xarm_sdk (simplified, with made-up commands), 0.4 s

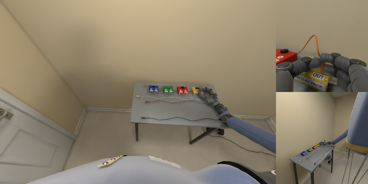R 835 -585 60, 94 31 -12, 31 -95 3, 0, tips 0 -12 160, 15 3 158, -15 12 162. Base. Camera 125 -2 901, 61 4 -79, 6 -100 0
arm.set_servo_cartesian([834.8, -584.6, 59.6, 166.0, -83.0, 32.2])
arm.set_gripper_position(0)
arm.move_thumb(0.0, -12.4, 160.2)
arm.move_index(15.2, 3.4, 158.1)
arm.move_middle(-15.2, 12.1, 162.3)
base.move(0.0, 0.0, 0.0)

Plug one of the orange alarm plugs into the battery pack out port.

arm.set_servo_cartesian([834.3, -585.7, 57.8, 168.5, -82.6, 29.7])
arm.move_thumb(0.0, 13.2, 139.5)
arm.move_index(15.2, -12.4, 147.0)
arm.move_middle(-15.2, -12.8, 145.7)
